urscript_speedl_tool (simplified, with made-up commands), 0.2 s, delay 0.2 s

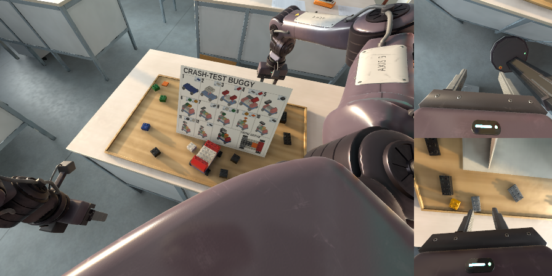R 270 544 593, 0 100 -1, -99 0 14, 42. L -332 511 55, 0 100 0, 99 0 -15, 74. Base. Head -30 59. Camera 680, 0 86 51, 100 0 0

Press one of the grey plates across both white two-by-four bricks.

right: speedl(in_tool([-0.008, -0.055, 0.097, 0.00, 0.00, 0.00]), a=5)
right: rq_move(158)
left: speedl(in_tool([0.000, 0.000, 0.000, 0.00, 0.00, 0.00]), a=5)
left: rq_move(84)
set_base([0.000, 0.000, 0.00])
set_head([0.00, 0.00])
